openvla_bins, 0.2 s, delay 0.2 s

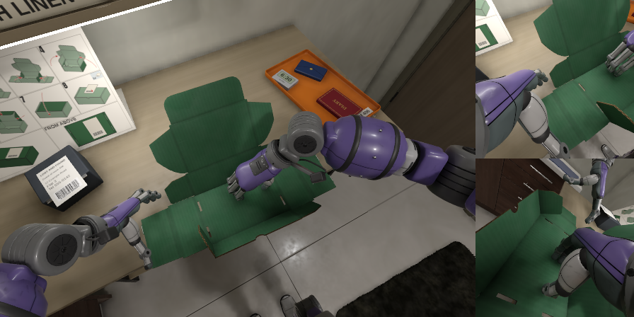R 38 83 616, 0 44 90, -94 31 -15, 50, tips 15 15 125, 21 80 125, 4 79 125, -13 80 121. L -182 159 535, 48 57 66, 15 69 -71, 96, tips 15 36 106, 21 -130 107, 4 -131 108, -13 -130 105. Base. Camera 1500, -1 -47 -88

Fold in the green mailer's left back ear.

128 128 128 128 128 128 129 128 128 128 128 128 128 128 128 128 128 128 128 137 123 130 108 142 133 255 128 128 128 128 128 128 128 128 128 128 128 128 128 128 128
